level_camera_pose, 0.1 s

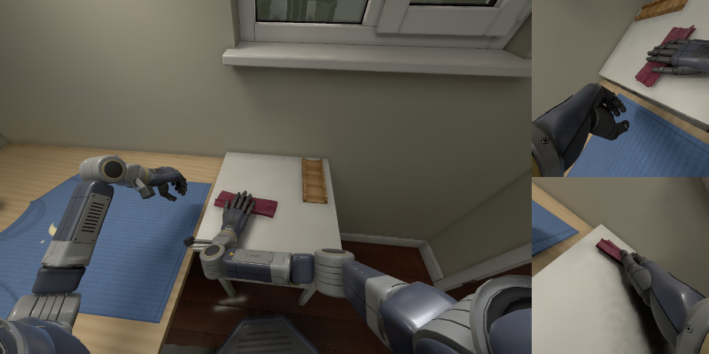R -108 666 374, 9 89 44, 19 -45 87, 30, tips 56 104 74, 26 143 97, 5 154 102, -18 145 97, -40 122 85. L -298 536 399, 0 100 0, -58 0 -82, 16, tips 15 -31 124, 21 -62 126, 4 -62 125, -12 -63 122, -28 -65 109. Base. Camera 1423, 0 75 67, 100 0 0
R473666344509589544519455587030t500500500i500500500m500500500r500500500l500500500 L425634350500600500442500418016t500500500i500500500m500500500r500500500l500500500 B500500500

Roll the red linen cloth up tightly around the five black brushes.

R474667347509589544519455587029i500500499
